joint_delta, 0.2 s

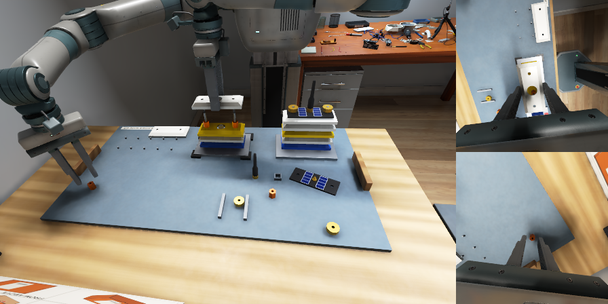R joints 81 55 -86 73 86 -85 -29, 674 -504 920, 0 1 -100, 73 -69 0, 31. L joints 94 -4 -87 96 94 -92 11, 470 -162 1036, 0 0 -100, -100 0 0, 57. Torso joints 734. Base. Camera 1049 -15 1344, -75 -17 -64, -15 98 -9

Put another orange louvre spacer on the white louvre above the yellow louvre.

R494498498498495505501500 L494500495500494504500490 B500500500
